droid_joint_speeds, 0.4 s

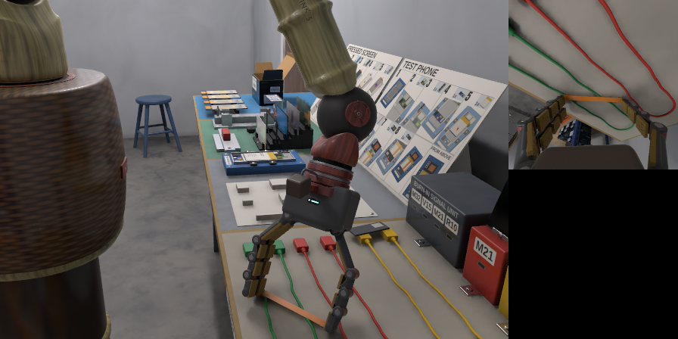R joints 29 45 36 71 -38 42 -47, 483 -385 815, -31 -30 -90, 76 -65 -5, 111. Torso joints 336. Camera 377 -912 1217, 10 93 -35, 99 -10 0

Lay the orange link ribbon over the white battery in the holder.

[-0.05, -0.28, -0.01, 0.21, 0.05, 0.06, -0.07, 0.17, 0.000]
